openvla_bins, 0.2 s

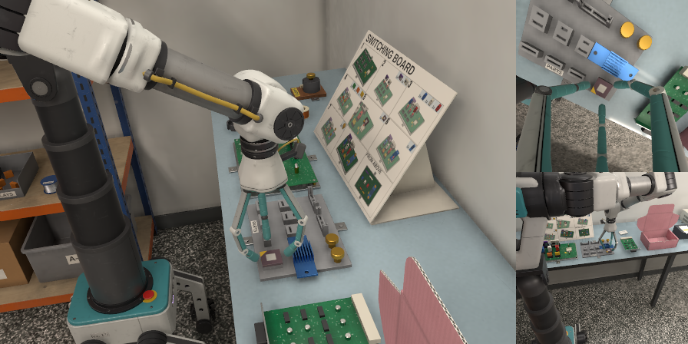R 21 136 872, 9 84 53, 13 52 -84, 54, tips 0 -33 199, 29 17 199, -28 16 199. Base. Camera 616, -9 -84 -53

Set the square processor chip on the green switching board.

128 128 128 128 128 128 78 128 128 128 128 128 128 128 128 128 128 128 128
